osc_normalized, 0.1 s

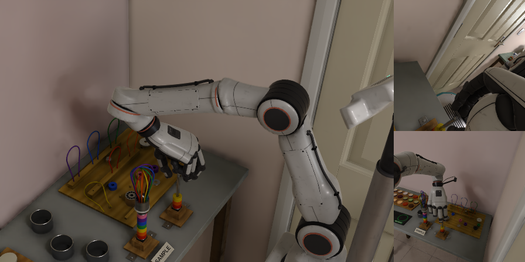R 498 -27 168, 0 -3 -100, -86 -51 2, 29, tips 21 41 176, 34 92 178, 9 92 177, -14 57 92, -31 56 82. Base. Camera -148 1135 1395, 36 -69 -63, -86 -50 6

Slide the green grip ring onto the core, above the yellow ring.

[0.020, -0.027, 0.052, 0.014, -0.002, 0.036, 0.56, 0.000, 0.000, 0.000, 0.000, 0.000, 0.000, 0.000, 0.000, 0.000, 0.000, 0.000, 0.000, 0.000, 0.000, 0.000, 0.000, 0.000, 0.000]
